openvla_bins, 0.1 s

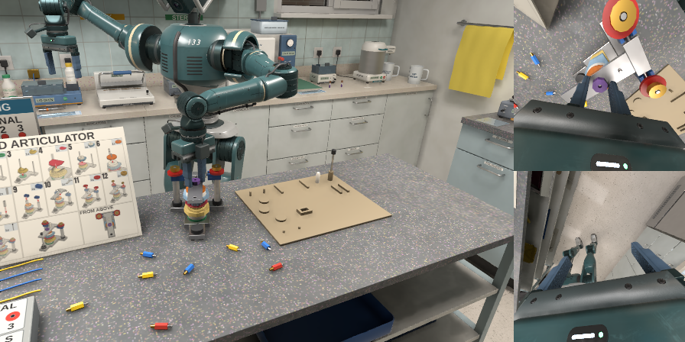R -657 -337 1271, -3 90 43, -92 -20 35, 110. L -169 24 1017, -3 90 43, 66 -30 69, 35. Base. Camera 600, 3 -90 -43

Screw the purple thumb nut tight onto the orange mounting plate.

128 128 128 128 128 128 255 128 128 128 130 89 110 81 128 128 128
